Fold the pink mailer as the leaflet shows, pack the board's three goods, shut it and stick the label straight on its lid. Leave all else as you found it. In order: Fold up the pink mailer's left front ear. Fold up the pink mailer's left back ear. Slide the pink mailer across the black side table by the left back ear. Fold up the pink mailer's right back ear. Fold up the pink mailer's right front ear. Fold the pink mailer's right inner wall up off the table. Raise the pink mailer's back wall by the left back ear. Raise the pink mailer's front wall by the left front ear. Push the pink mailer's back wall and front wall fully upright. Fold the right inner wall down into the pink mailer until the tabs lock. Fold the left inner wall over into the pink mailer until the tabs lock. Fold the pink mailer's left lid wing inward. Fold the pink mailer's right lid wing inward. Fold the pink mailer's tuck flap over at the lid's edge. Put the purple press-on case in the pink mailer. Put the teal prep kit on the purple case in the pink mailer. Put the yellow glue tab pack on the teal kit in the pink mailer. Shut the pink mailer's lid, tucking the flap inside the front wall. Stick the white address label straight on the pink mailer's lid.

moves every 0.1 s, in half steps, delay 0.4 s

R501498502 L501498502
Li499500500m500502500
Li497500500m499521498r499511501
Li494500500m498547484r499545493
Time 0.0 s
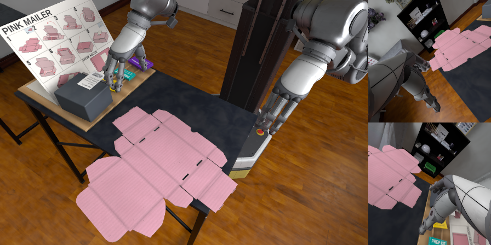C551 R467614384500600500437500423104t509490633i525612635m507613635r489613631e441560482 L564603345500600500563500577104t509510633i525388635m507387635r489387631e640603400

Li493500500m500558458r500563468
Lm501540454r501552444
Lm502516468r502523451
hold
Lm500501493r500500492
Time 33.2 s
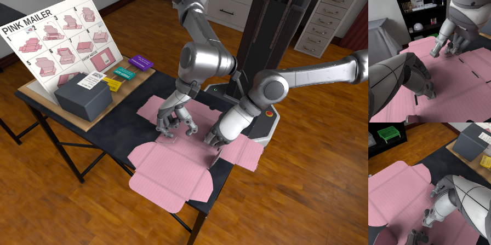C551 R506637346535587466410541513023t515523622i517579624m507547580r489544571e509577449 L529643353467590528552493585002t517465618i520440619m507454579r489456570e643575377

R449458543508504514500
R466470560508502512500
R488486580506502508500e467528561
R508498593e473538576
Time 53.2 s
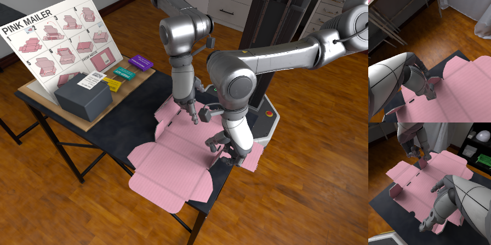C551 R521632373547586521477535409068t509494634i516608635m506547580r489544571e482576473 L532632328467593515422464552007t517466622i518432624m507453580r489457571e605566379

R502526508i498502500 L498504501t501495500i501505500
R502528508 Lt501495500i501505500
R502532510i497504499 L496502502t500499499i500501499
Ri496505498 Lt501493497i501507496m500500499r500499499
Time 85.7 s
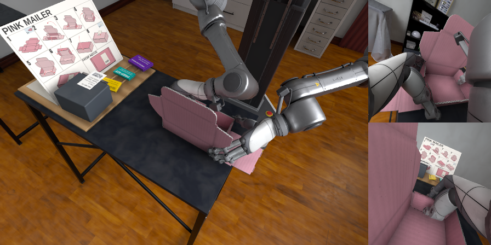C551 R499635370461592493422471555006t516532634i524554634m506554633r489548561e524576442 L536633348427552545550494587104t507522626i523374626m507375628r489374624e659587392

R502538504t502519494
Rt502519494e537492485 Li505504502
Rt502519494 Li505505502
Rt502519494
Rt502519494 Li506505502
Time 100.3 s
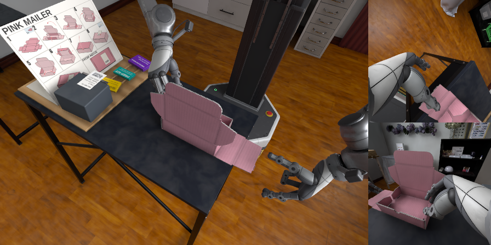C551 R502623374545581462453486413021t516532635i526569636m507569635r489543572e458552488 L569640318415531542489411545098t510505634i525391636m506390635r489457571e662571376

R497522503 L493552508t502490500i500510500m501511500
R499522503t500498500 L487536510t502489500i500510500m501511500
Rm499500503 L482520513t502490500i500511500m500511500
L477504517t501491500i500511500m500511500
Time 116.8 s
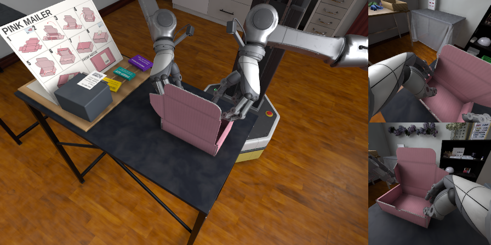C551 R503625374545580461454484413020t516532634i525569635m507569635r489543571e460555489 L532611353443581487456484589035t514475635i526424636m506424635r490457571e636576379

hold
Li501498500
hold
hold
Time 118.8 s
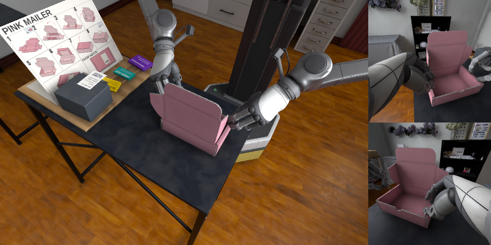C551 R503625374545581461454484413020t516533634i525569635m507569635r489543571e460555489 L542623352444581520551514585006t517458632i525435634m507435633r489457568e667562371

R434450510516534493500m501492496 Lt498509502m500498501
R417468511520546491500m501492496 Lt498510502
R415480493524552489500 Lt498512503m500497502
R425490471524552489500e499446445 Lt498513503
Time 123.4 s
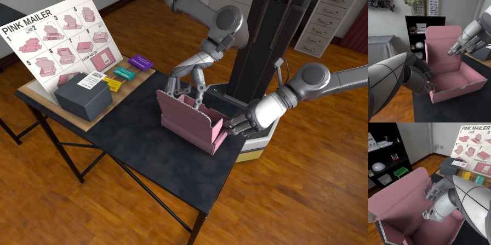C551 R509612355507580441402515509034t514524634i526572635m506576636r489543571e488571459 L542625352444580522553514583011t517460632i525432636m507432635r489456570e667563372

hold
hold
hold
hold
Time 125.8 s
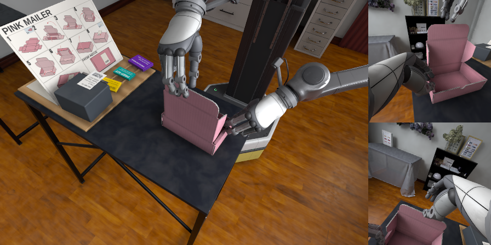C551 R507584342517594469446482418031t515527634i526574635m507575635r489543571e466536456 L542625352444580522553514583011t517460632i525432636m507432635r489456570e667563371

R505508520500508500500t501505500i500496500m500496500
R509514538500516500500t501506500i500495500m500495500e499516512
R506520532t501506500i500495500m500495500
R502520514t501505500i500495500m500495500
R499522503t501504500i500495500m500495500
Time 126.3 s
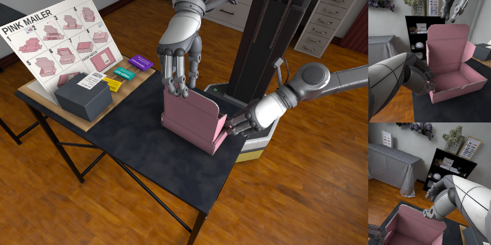C551 R507584343516593468445482418031t515527634i526574635m507574635r489543571e466537456 L542625352444580522553514583011t517460632i525432636m507432635r489456570e667563372

R500518500t501504500i500495500m500495500
R500514500t501505500i500495500m500495500
R501510502i500495500m500495500
R501508502500502500500t501504500i500494500m500495500
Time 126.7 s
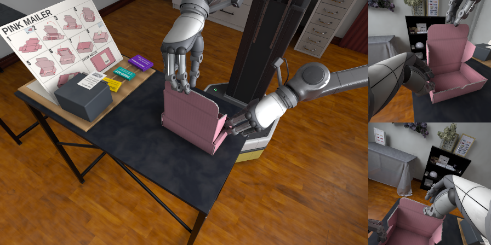C551 R508588348514593467440482422017t516535634i526567636m507568635r489543571e466540458 L542625352444580522553514583011t517460632i525432636m507432635r489456570e667563372

Rt501505500i500494500m500495500
R500502500i500494500m500495500
Rt500505498i499496498m500497498
Rt502518492i497491495m499492495r500500498
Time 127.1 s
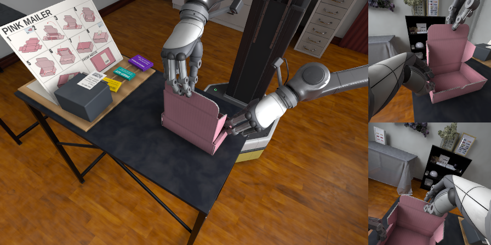C551 R508591348514593467440482422005t517540634i526561636m507561636r489543571e467542458 L542625352444580522553514583011t517460632i525432636m507432635r489456570e667563372

Rt504531485i496486493m499487492r500500497
R504500509494502505500t504534483i496484493m499485492r500500497
R510500517485506511500t504532484i496483493r500500497
R514502520476510515500t504532484i496483492m498485491r500500497
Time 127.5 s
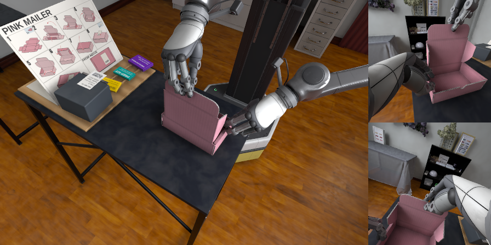C551 R508591348514593467440482422000t517542635i526557636m507558635r489543571e467542458 L542625352444580522553514583011t517460632i525432636m507432635r489456570e667563372

R513504518472512520500t503531484r500500497e518548511
R513506518468512521500t503532484r500501497e522548510
R515508518468512521500t504532484i493485493r500501497
R512510517468512521500t504532484r500501497
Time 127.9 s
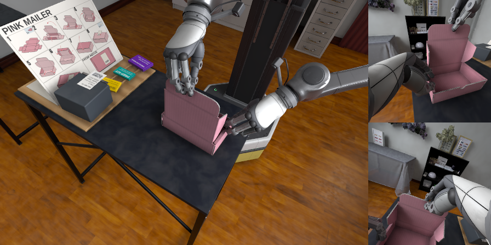C551 R509592350508592461439474425000t518544634i526557636m507557635r489544567e468547460 L542625352444580522553514583011t517460632i525432636m507432635r489456570e667563372

R511512515468512521500t504532484m495484491r500501497
R510514513470512520500t504531484i497483492
R509516511470512520500t504530485m495482490r500501499e535538495
R512518512469512523500t504530485m495482489r500501499e538536491
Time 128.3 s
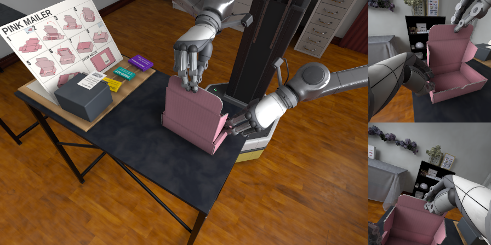C551 R511592353492581442438450439000t518544634i526557635m510558635r489544563e473557463 L542625352444580522553514583011t517460632i525432636m507432635r489456570e667563372

R512520512471512522500t504530485m495481489e540536491
R512524512477510517500t504530485
R509526509485506511500t504530485
R508528507494502505500t504529485
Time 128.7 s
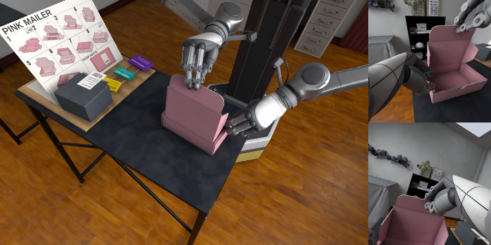C551 R513593355476564427443430457000t518545633i530557635m509559636r489546561e479565463 L542625352444580522553514583011t517459632i525432636m507432635r489456570e667563372

R503530503t504529485m496479487 L500516500
R498532495504500498500t505529485
R492528486507500497500
R492522486t505531485i492487494m498479488
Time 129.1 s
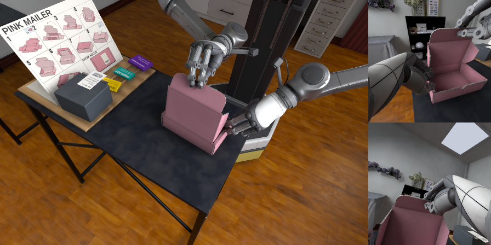C551 R515595358465549420449419472000t518546633i530556635m509560636r489546560e484571463 L542625352444580522553515583011t517459632i525432636m507432635r489456570e667563372

R494516492505500498500
hold
hold
R495516489505500496500t504525489i498489495m499482491
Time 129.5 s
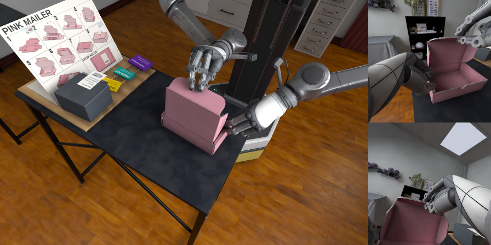C551 R515598357465550421449419471000t517543634i529554634m507561636r489546560e485571463 L542625352444580522553515583011t517459632i525432636m507432635r489456570e667563372

R493520484508500494500t501509497i499496498m500494497
R494528483513498490500t500499500i499500500m499500500
R499532487517496488500i499500500m497501500e497494497
R495534489518494487500t500500499i500500499
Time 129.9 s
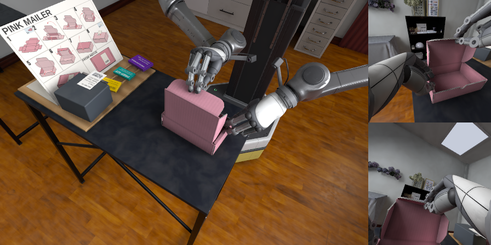C551 R515599357465550421449419471000t517544634i525556635m507562636r489546560e485571462 L542625352444580522553515583011t517459632i525432636m507432635r489456570e667563372

R491530489518494487500t500502499i500499499m498495498
R490528487517494488500t500500499i500502500m498494498
R491524489515496489500t499495500i500507501m498496497r500499503
R489518490511496491500i500507501m498498498r500498506
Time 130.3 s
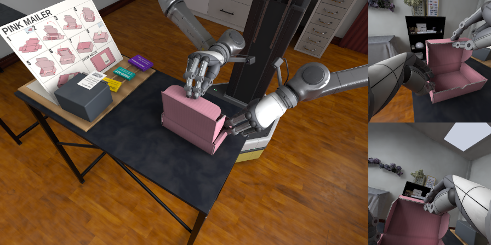C551 R514603355469557424446424465009t517539635i525558636m509570638r489546560e485570462 L542625352444580522553514583011t517459632i525432636m507432635r489456570e667563372

R490512492508498494500i500506500r500498508
R491508495r500498507
Rt500499500m500501500r500499505
hold
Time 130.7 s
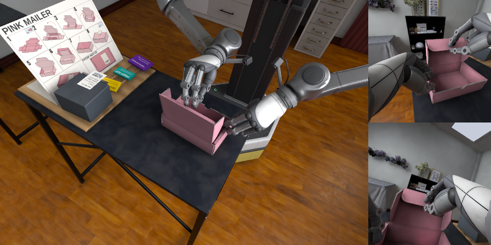C551 R513608353476566429442432456011t516538634i525562635m507567635r489545562e483569462 L542625352444580522553514583011t517459632i525432636m507432635r489456570e667563372

Rm500502501
R496500502503500497500t499497500i501503500m500505501
R497486508510496493500t499494500i501507500m500510502
R499468516518492487500t498491500i500510501m500515502e462468509
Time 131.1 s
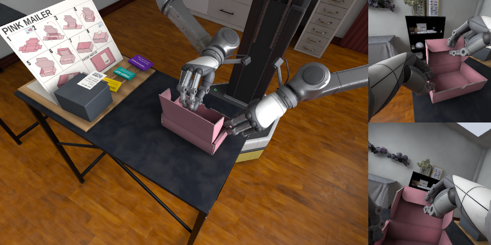C551 R512609352478568430442433454015t516535634i525566635m506566634r489543570e483569462 L542625352444580522553514583011t517459632i525432636m507432635r489456570e667563372

R509452524523490483500t498490500i500511500m500519501e454458510
R516446530527488481500t498489500i500510500m500520500e456454509
R517440527528488480500t498489500i500510500m500519499e458450504
R510434522525490482500t498489500i500511500m500508500r500500501e461444500
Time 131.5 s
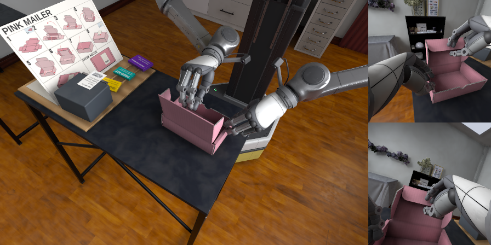C551 R512607353481572433440437450024t515531634i526571635m506571634r489543571e479566464 L542625352444580522553514583011t517459632i525432636m507432635r489456570e667563372

R493446534517494488500t498489500i500511500m500503501
R476464553t498489500i500511500m500503501 L500512500
R455484580504506498500t498489499i500511500m500506500e459488565 L502494499
R443492592503516497500t498489499i500511500m500509500e462494575 L504472498
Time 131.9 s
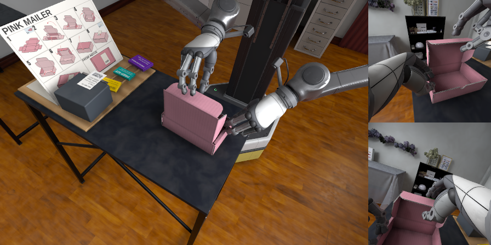C551 R516596359496584446438456435056t513518634i526584635m506596634r489543571e470556465 L542625352444580522553514583011t517459632i525432636m507432635r489456570e667563372

R439512596505536491500t498489500i500510500m500510500e480514566 L504452498t499507502r500501501
R441532593505552487500t498489500i500507501m500510500e504536551 L506446499
R454538572505550487500i500507500e513540534 L506470499502500499500m500499500
R476524535504528494500 L504492498504500498500
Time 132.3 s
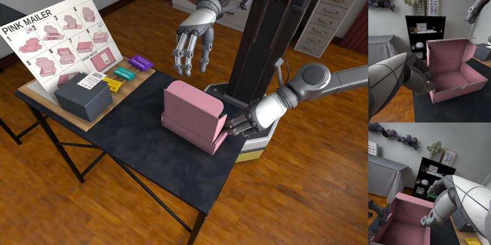C551 R510590371499587451435462434080t511504634i526599635m506601635r489543572e462553477 L542624351445580522553514584015t516464633i525432636m507432635r489456570e667561370

R493510510t500499500
R500502500
hold
R502498504
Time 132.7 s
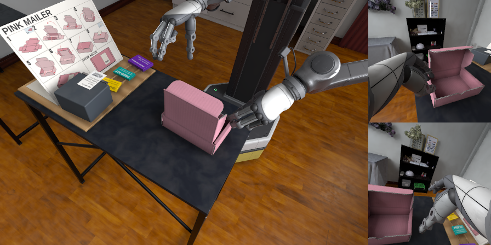C551 R499595388493589455416471455104t509491634i526610636m506612635r489543572e463559485 L543617351445581522553513584020t516468635i525432636m507431635r489457571e669555367

R505494498498496501500 L498494505498500501500
R511488491497490503500 L494492507496500502500
R494502511499506498500 L495500504502500499500
R466528551504536489500e511526524 L502514499510502498500
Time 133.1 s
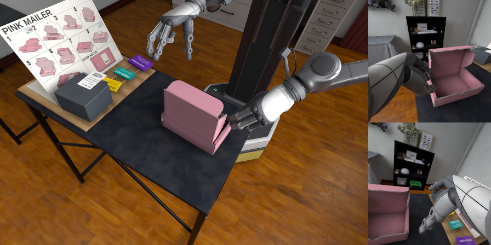C551 R498596388492589456415471456104t509491633i526610636m506612635r489543572e463559485 L543617351445580523553512584020t516468635i525432636m507431635r489457571e669555367

R445548578506556484500e517542538 L507526492520504500500
R440552585508564483500e521546541 L509532487526506504500
R440552585509564485500e523544540 L510530482528504509500
R439552583509564485500e523540540 L508524479528502513500
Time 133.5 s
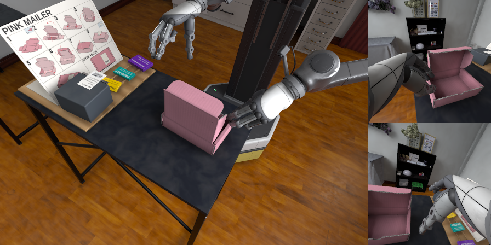C551 R498596389492589456414471458104t509491633i526610636m506612635r489543572e463560487 L543617351445580523553512584020t516468635i525432636m507431635r489457571e668555367

R439552583509564485500e509520533 L506516475526500519500
R439552583509564485500e465454505 L506508471524496524500
R437550584509564485500e447426496 L506504471517492523500
R433546584509566485500e460444509 L506504475511490519500
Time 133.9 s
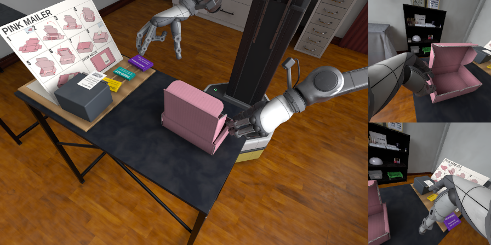C551 R485607406486593465401484497104t509491633i526610636m506612635r489543572e467569496 L544623349443573539556499583020t516468635i525432636m507431635r489457571e667556367

R444542574509556485500e485482525 L505502487506494513500
R457532559508544488500e496498526 L505498496502496505500
R475520538506528493500e500502515
R490508516e502502504
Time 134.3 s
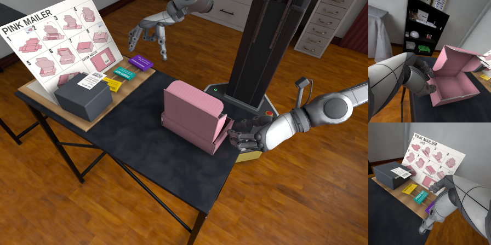C551 R473618423483596477409494540104t509491633i526610636m506612635r489543572e461560500 L545624343432557547554495584020t516468635i525432636m507431635r489457571e668564372

hold
hold
hold
hold
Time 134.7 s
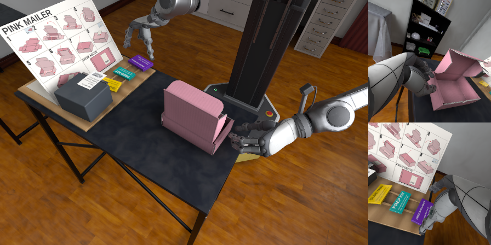C551 R465624434485598485422498563104t509491633i526610636m506612635r489543572e460560504 L545624342429553547552495585020t516468635i525432636m507431635r489457571e668565374

R502498504
R500498504 L500496504
R500498504 L501496506
hold
hold
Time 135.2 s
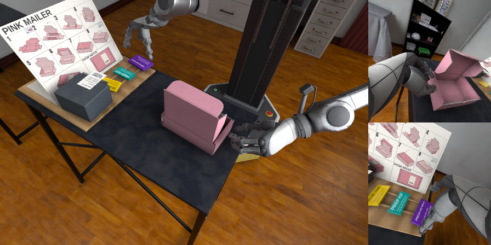C551 R465624434485598485422498563104t509491633i526610636m506612635r489543572e460560504 L545624341429553547552495585020t516468635i525432636m507431635r489457571e668565374

R501498502
hold
Lt499504501i501493501m500498501
Lt496523502i502470499m500483501r499499508
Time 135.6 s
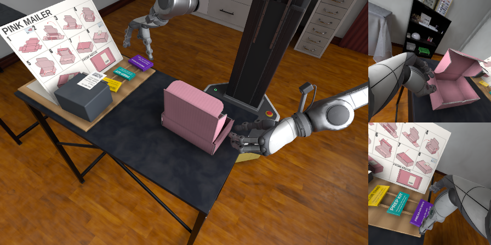C551 R465624434485598485422498563104t509491633i526610636m506612635r489543572e460560504 L545624342429553546552495585020t516468635i525432636m507431635r489457571e668565374

Lt493545497i501445489m500456495r498482537
Lt492558485i499443481m500439483r496438549
Lt494545482i498458479m499450480r499411529
Lt497527483i498480486r502420498
Li499491492m499488491
Lm500494495
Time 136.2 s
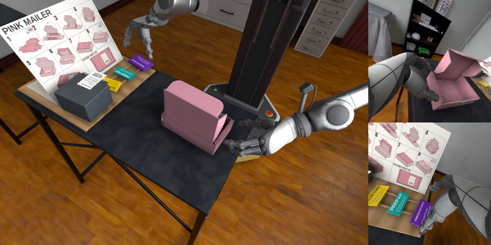C551 R465624434485598485422498563104t509491633i526610636m506612635r489543572e460560504 L545624342429553546552495585104t509511633i526379627m507388631r487437611e668565374

Lt500503497r500496497
hold
R503506501 Lt500501499
R504522498499500498500
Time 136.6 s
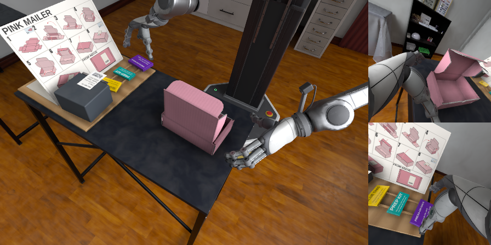C551 R465624434485598485422498563104t509491633i526610636m506612635r489543572e460560504 L545624342429553546552495585104t506538616i525358612m506358614r489358609e668565374

R504536498
R502542499
R502540499
R503532501
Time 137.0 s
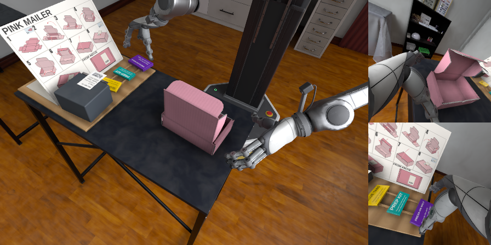C551 R465626434485598485422498563104t509491633i526610636m506612635r489543572e461561504 L545624342429553546552495585104t506539615i525357612m506357612r489357608e668565374

R503520501
Re498498495
R501500502
hold
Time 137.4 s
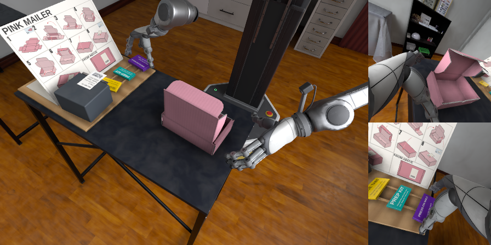C551 R466634433486598485422498563104t509491633i526610636m506612635r489543572e463565503 L545624342429553546552495585104t506539615i525357612m506357612r489357608e668565374

hold
Rt500502501i500499500m500497500
Rt501505501i500496500m500493500
Rt501508500i500494499m500490500
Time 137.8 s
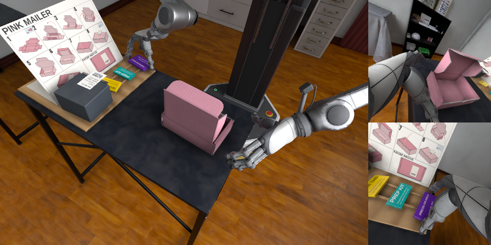C551 R465635433486598485422498563104t509491633i526610636m506612635r489543572e463564503 L545624342429553546552495585104t506539615i525357612m506357612r489357608e669566374

Rt502510500i500495499m500490500
Rt502509500m500490500
Rt502509500i500495499m500495500
Rt500499500i500493499m501500500
Rt500503500i500501500m500498500r500500499
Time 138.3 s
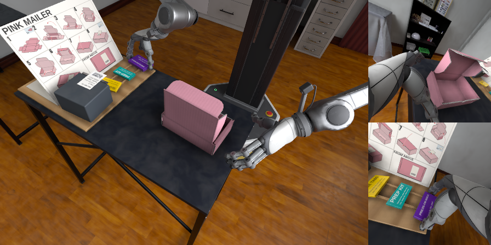C551 R465635433486598485422498563086t510500634i525601636m506602635r489543572e463564503 L545624342429553546552495585104t506539615i525357612m506357612r489357608e669566374

Rt500510501i500501501m500495500r500500497
Rt501516501i500499501m500494500
Rt500514501i500495501m500493500r500500497
Rt500512500m500492499r500500497
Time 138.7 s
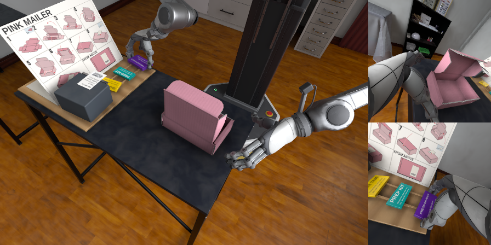C551 R465635433486598485422498563082t510501634i526598635m507599635r489543572e463564503 L545624342429553546552495585104t506539615i525357612m506357612r489357608e669566374

Rt500511500m500491499r500500497
Rt500511500r500500497
Rt500512500m500492500r500501497
R501492502t500512500r500501497
